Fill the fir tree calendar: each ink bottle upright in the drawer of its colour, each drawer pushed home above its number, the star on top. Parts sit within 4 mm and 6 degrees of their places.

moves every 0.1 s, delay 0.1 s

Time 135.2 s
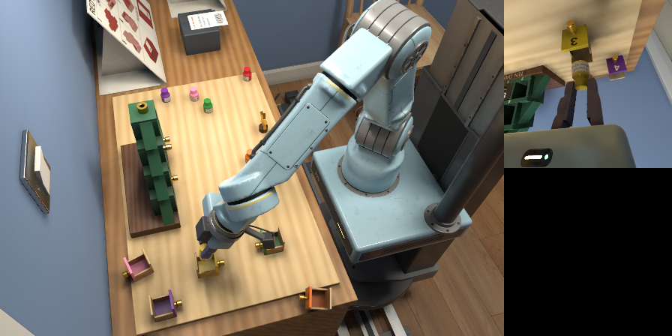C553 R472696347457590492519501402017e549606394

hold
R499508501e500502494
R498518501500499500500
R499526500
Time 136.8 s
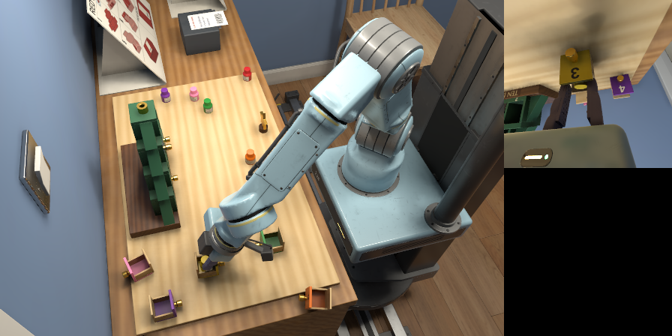C553 R472708347457590492520500402025e546610388

R503489500500501501500
R513493502499503502500
R523499504499504503500
R523504505499504502500
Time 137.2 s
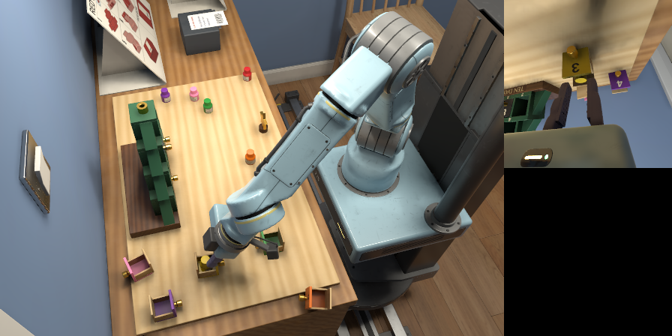C553 R477705348455589493516500401025e552608389

R516507503500503501500
R508505502
hold
hold
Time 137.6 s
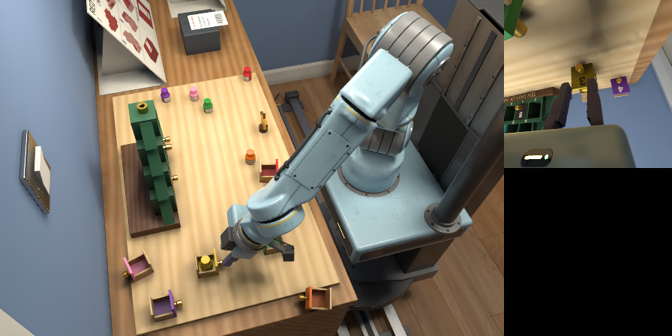C553 R482707348454588494514500401025e555608388

hold
R498504500
R496509499
R496516499
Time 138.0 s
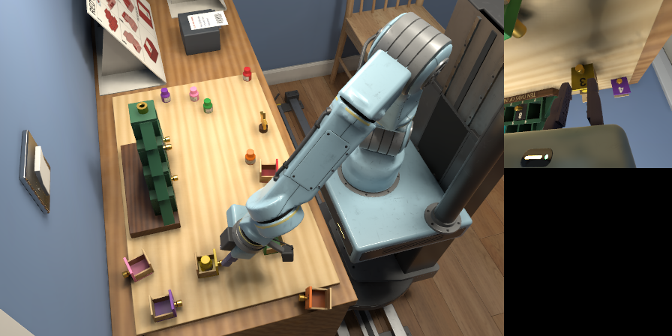C553 R481709348454589494514500401025e554609386

R497519499
R499515500
R500509501500500501490
R500504503
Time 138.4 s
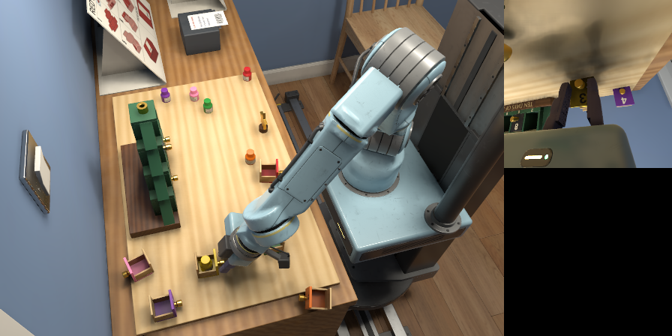C553 R480716348453588494514500401025e553611382

R499502504
R499500504
hold
R500500500
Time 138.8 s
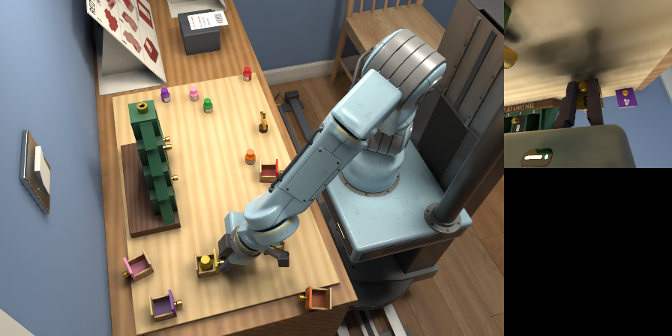C553 R480716350453588494514500401015e553611382

R499500500500500500484
hold
R500500500
hold
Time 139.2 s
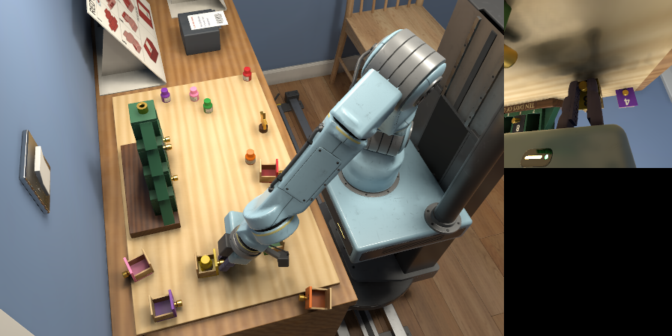C553 R480716350453588494514500401012e553611382

hold
hold
R500499500
R500492501
